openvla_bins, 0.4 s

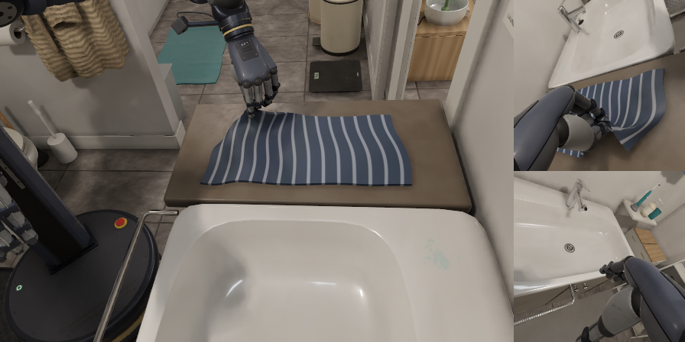R -294 43 469, 12 66 74, 61 54 -58, 96, tips 15 -12 123, 21 106 124, 4 106 125, -13 107 122, -28 104 102. L -10 -132 812, 13 68 72, -38 -64 67, 0, tips 17 -48 121, 23 -61 128, 5 -40 120, -13 -47 121, -28 -49 109. Camera 1434, -12 -66 -74

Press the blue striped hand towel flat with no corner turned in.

128 128 128 128 128 128 255 128 128 128 128 128 128 128 128 128 128 128 128 128 128 128 128 128 128 128 128 128 0 128 128 128 128 128 128 128 128 128 128 128 128 128 128 128
